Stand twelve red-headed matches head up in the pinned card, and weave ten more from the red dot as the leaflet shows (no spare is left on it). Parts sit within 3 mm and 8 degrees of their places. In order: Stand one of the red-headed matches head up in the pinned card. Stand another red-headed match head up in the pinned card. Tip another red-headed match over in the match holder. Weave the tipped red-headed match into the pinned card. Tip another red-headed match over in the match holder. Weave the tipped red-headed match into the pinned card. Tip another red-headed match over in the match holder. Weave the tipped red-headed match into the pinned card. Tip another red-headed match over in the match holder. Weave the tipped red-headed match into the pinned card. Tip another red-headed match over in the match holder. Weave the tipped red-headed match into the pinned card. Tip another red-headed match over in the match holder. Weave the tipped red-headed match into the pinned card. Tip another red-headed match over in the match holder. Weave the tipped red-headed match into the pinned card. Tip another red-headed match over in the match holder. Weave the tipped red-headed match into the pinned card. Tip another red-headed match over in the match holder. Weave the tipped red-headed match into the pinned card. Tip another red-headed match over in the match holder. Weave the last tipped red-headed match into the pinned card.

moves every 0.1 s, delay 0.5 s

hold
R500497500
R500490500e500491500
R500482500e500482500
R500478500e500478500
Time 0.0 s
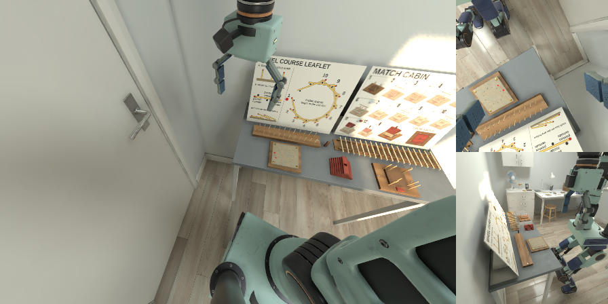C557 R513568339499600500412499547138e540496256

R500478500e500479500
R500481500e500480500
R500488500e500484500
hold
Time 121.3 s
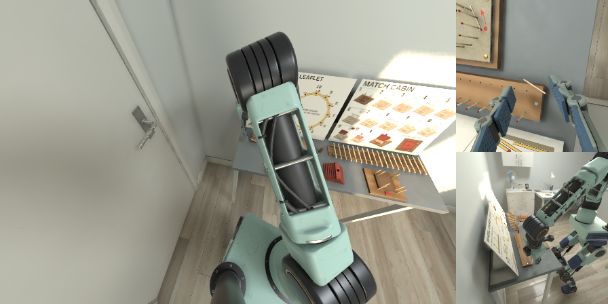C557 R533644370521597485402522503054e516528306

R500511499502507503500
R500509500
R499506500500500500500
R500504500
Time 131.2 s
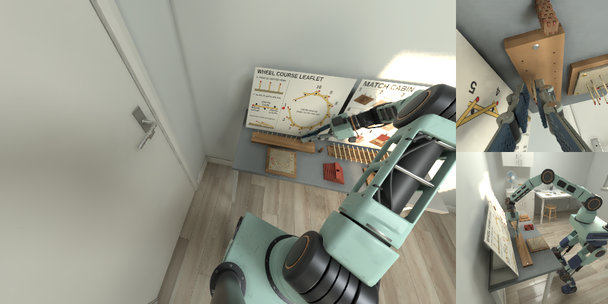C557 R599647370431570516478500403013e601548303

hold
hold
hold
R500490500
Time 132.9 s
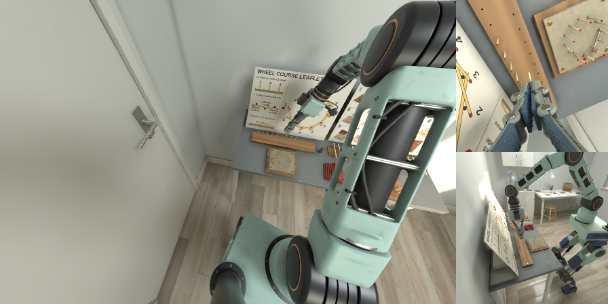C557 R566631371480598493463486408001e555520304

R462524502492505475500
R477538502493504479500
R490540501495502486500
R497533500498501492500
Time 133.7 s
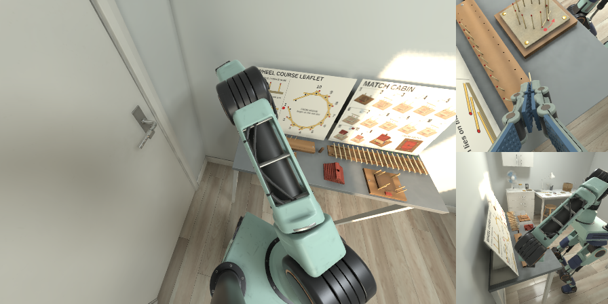C557 R532644373549579464443499418001e509553318

R500502500
hold
hold
hold
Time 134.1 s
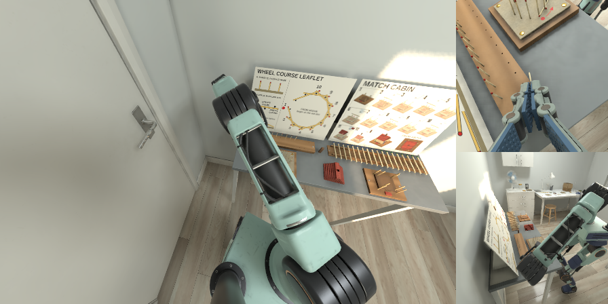C557 R531650373551578464442500418001e508559320

R500500500500500500510
R500500500500500500506
hold
hold
hold
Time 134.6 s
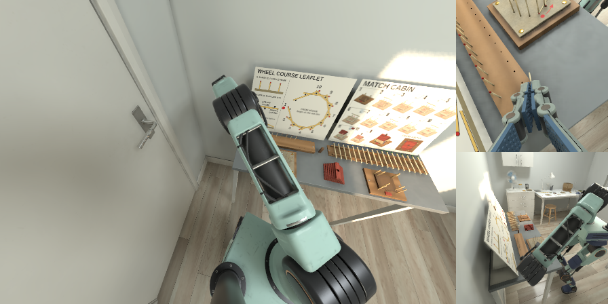C557 R531651373551578464442500418001e508559320

hold
hold
hold
R500497499
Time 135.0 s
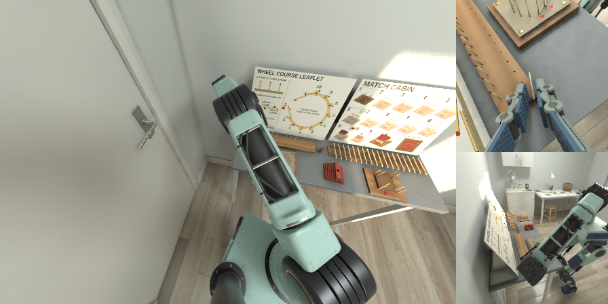C557 R531651373551578464442500418012e508559320

R499491498
R499489498
hold
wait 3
R500498500504505500540
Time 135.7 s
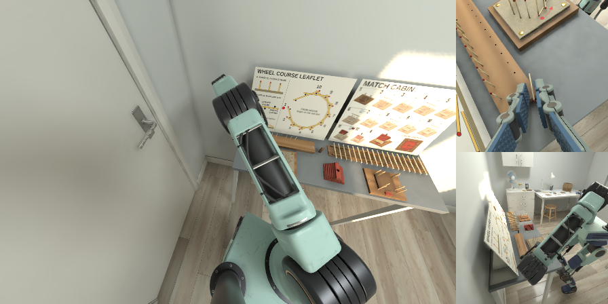C557 R531649373551578464442500418012e508558319

R500496499510511500540
R501494498517518501540
R501493497521525501535e498467483
R501493496523530502500
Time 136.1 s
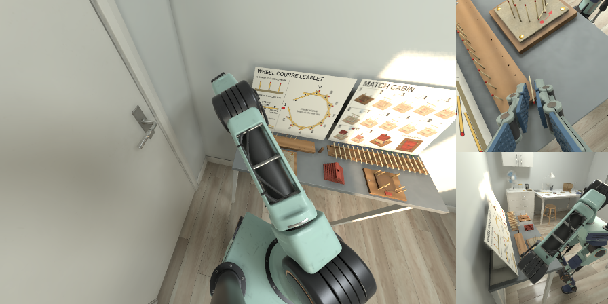C557 R531648373551578464442500418012e508557319

R502495497524534503500
R504496497522535505500
R504498497520535506500
R504501497518536507500
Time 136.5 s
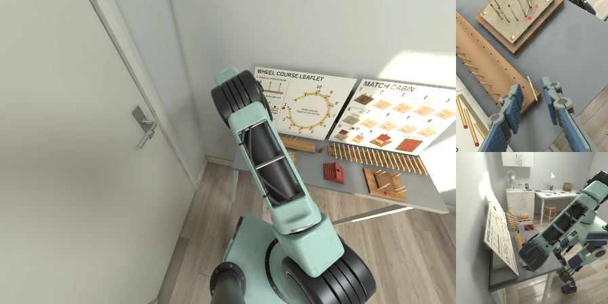C557 R531646372544584469426514434038e508550316

R503504498516537509500
R503506499513535509500e508486491
R502506499510530509500e506490494
R501509499507523507500e506494497
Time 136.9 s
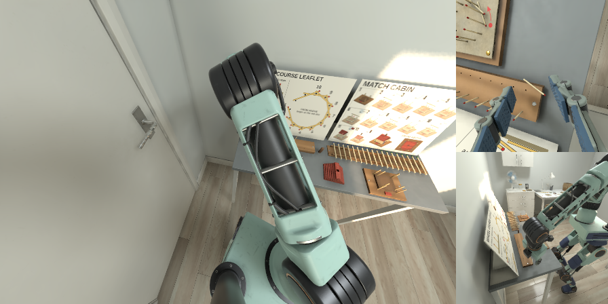C557 R533644371523596484403523494054e510533306

R501511500505515505500
R500511500502507503500
R499509499
R499507500500500500500
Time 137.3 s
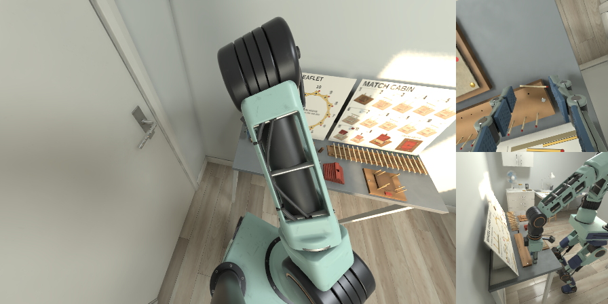C557 R534646370505600496412506548054e514526302

R500504500
hold
hold
hold
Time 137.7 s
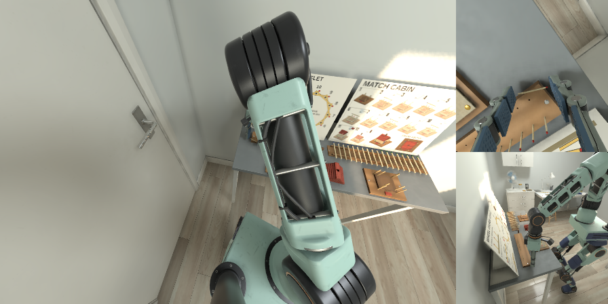C557 R534651370500600500420500560054e515526303

R500500500500500500488
hold
hold
hold
hold
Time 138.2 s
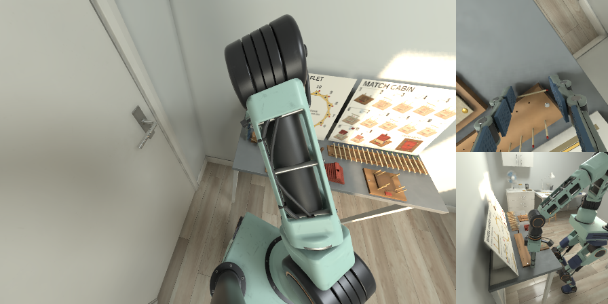C557 R534652370500600500420500560054e515526304

R500500500500500500495
hold
hold
R500492500
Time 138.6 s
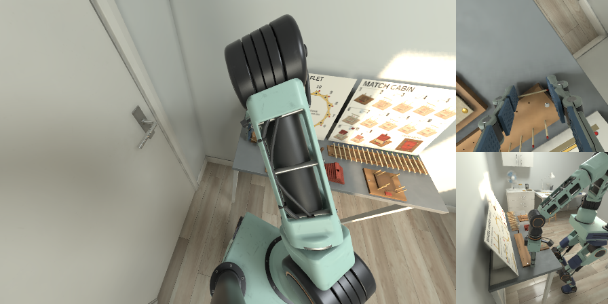C557 R534652370500600500420500560046e515526304

R500482500500499500500
R501469499500497500500
R504464495500494500500
R513473482500491500500
R524487468499489500500
R530495461499488500500
R531499459499488500500e517481480
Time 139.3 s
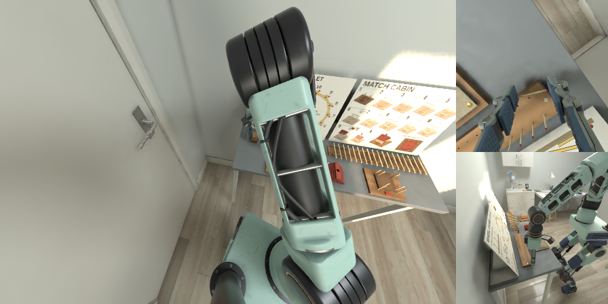C557 R534644370500600501419500558046e516522300

R530501461499488500500
R530501461499488499500
R529500463499490499500
R524500468499492500500
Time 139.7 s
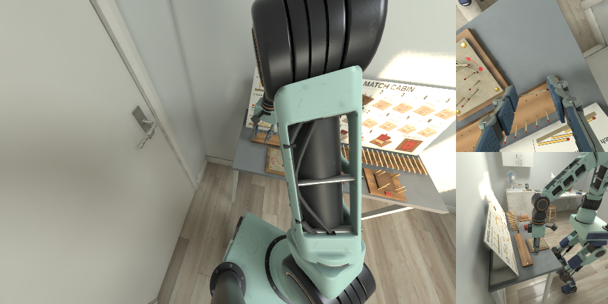C557 R543636358499600501410499544046e524512291

R520503473499495500500
R515505479499497500500
R508506489
R504507495
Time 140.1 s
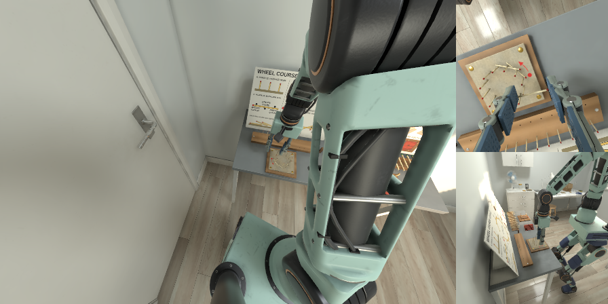C557 R555636343500600501405499530046e530506284

R501506498500500499500
R500503500
R500501500
hold
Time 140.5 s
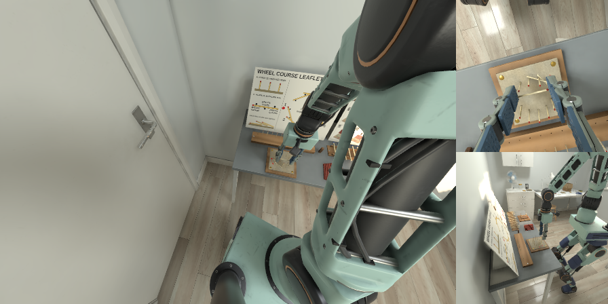C557 R563638332499600500403499523046e537503279

hold
hold
R500501500
R500503500500499500500
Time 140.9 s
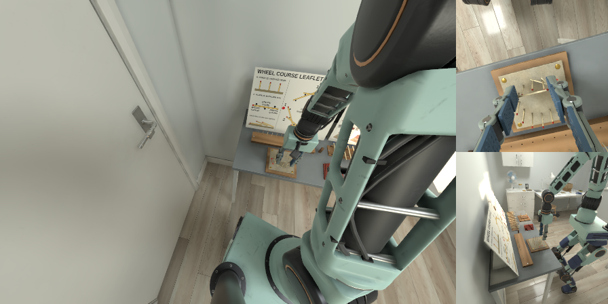C557 R564640332500600500403500523046e537503280

R500506500
R500508500
R499511500
R500512500
R500512500
R500511500
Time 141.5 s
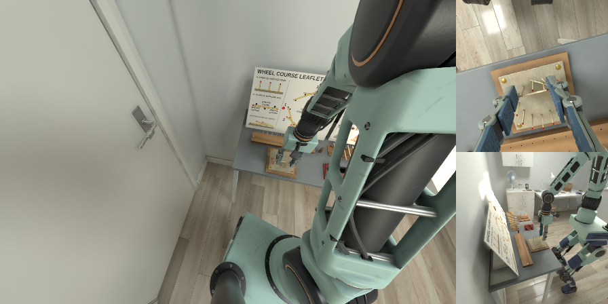C557 R564641331500600500402500522046e537504281

R500510500
R500507501
R500505500
R500503500
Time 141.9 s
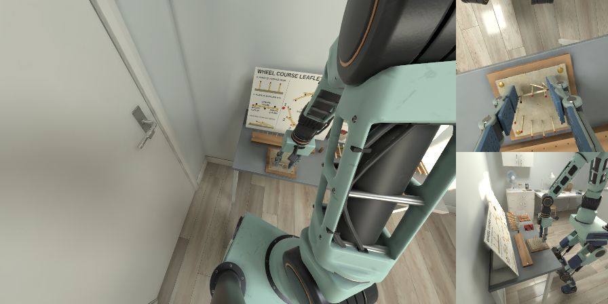C557 R564646331500600500402500522046e537506285

hold
hold
hold
R500500500500500500510
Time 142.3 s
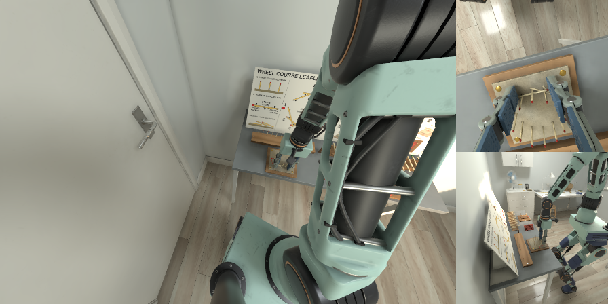C557 R564650331500600500402500522046e537508288

R500500500500500500507
hold
hold
hold
hold
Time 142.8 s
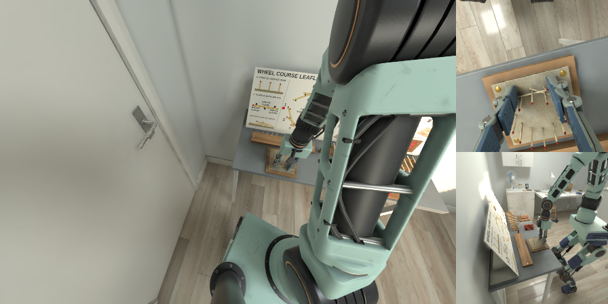C557 R564650331500600500402500522046e537508288

R500497500
R500491500
R500485500e495494489
R500479500
R500479500
R500483500
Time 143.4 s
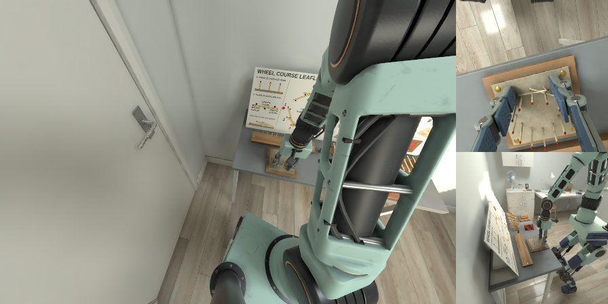C557 R564650331500600500402500522053e537508288

R500490500
R500496500
R500499500
hold
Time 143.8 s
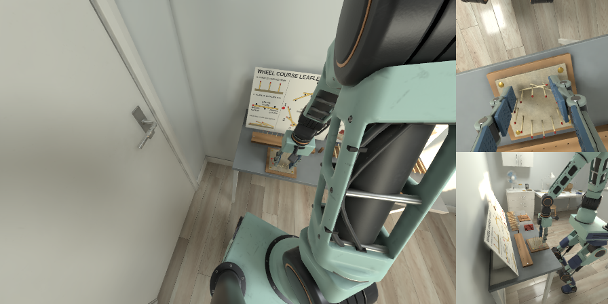C557 R564644331500600501402500522053e536505283

hold
R504493503501495503460
R508487509502488506460
R516488518504478511460
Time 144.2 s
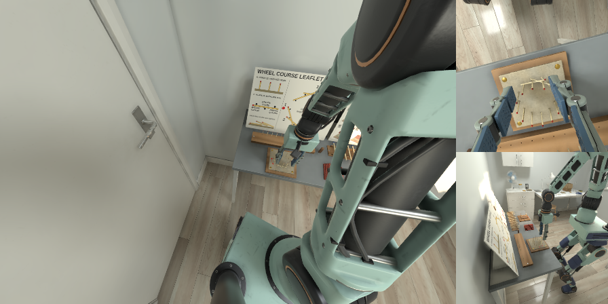C557 R564639331500600501402500522053e536503279

R523493527506469514467
R528499531510463516500
R527503531514462517500e545522532
R525504530517463517500
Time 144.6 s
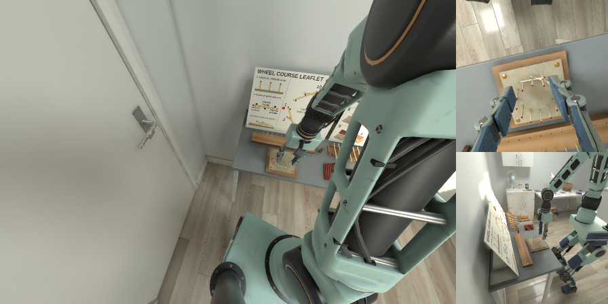C557 R565636333497600501401497516050e538503279

R523505531519463516500
R523505532522465515500
R523506534525466515500
R523509535526470514500
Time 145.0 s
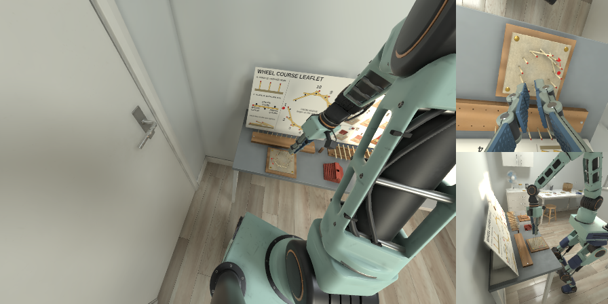C557 R575634344474596506408477467012e551506286

R521513533524476511500
R514519524517485507500e529543513
R507523513509492504500
R501519505
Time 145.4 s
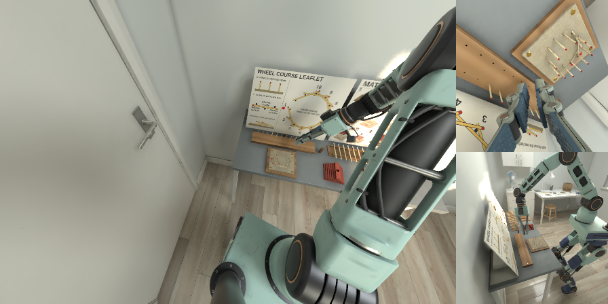C557 R586636361444582512453480414012e580525300

R500513501
R499508500
R500504500
R500501500
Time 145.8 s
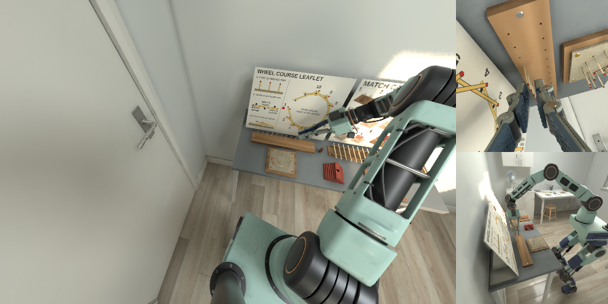C557 R593643371431570515478499402012e594544306

hold
hold
R500500500500500500488
hold
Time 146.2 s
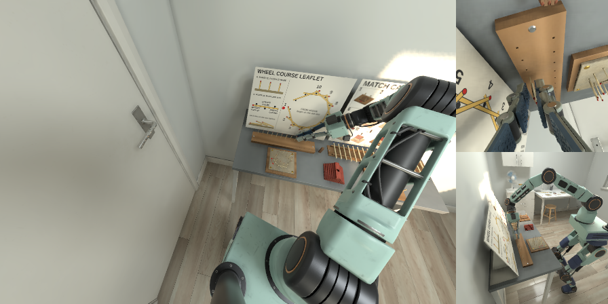C557 R593647371430570515478500402012e595546307

hold
hold
hold
hold
hold
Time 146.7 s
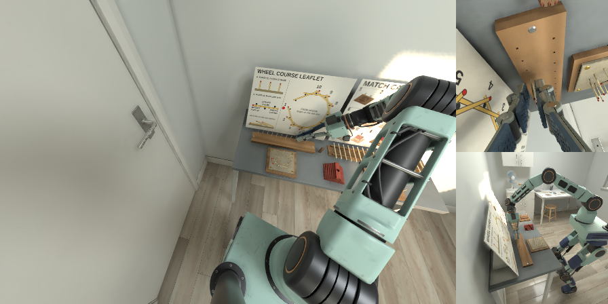C557 R593647371431570515478500402006e595546307

hold
R500491500
R499481500500500499500
R493471500497501494500
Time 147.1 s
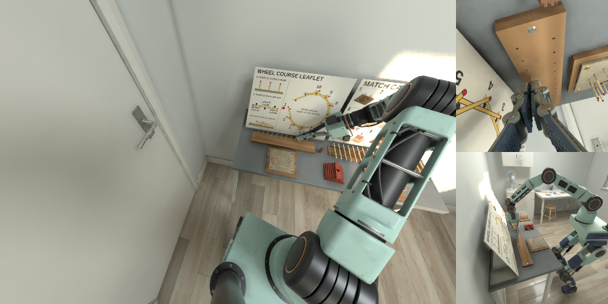C557 R593647371431570515478500402001e595546307

R484468501493502489500
R468476501490502483500
R456488501487503478500
R449493502485504474500
R449494502484505472500e424480504
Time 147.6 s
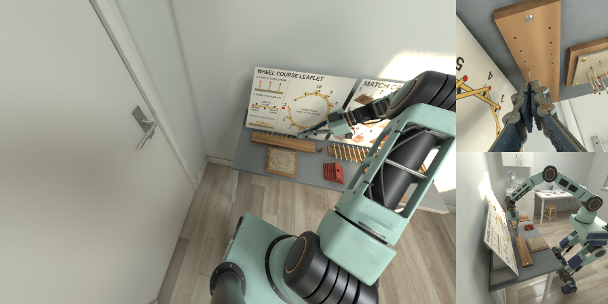C557 R592642371432572515477499403001e594543306

R449494503485506470500e422491505
R450495504486506469500e426503506
R449496504487506469500e429515509
R448498504488506469500e430527512
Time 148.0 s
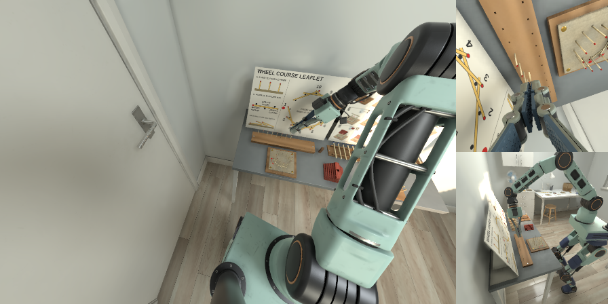C557 R575633372459591503470489405001e566523304

R450505503489506470500e435540515
R456514503491505472500e444552518
R468528502492504475500
R482537501494504480500
